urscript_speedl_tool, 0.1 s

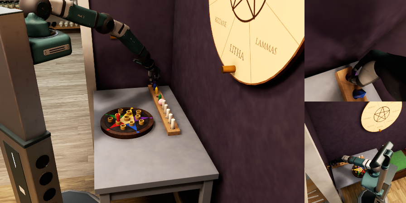R 16 731 1665, -6 100 3, 73 3 68, 3, tips 15 34 124, 16 61 125, 6 44 72. Base. Camera 782, 0 46 89, 100 -1 0

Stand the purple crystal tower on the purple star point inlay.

speedl(in_tool([0.000, 0.000, 0.000, 0.01, -0.61, -0.86]), a=5)
rq_move(255)
set_thumb([0.000, 0.000, 0.000])
set_index([0.000, 0.000, 0.000])
set_middle([0.000, 0.001, -0.011])
set_base([0.000, 0.000, 0.00])
